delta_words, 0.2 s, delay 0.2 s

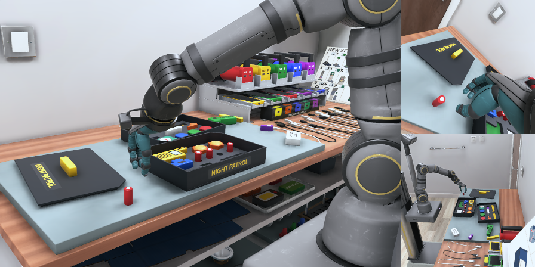R -107 272 667, -2 100 1, -49 -2 87, 25, tips 13 20 104, 18 58 106, 3 58 105. Base. Camera 360, 1 29 96, 100 -4 0

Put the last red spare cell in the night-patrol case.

R left 22 down 6 near 30 tipnear 1 ccw 2 tipright 1 open 1t500500500i500500500m500500500 B500500500
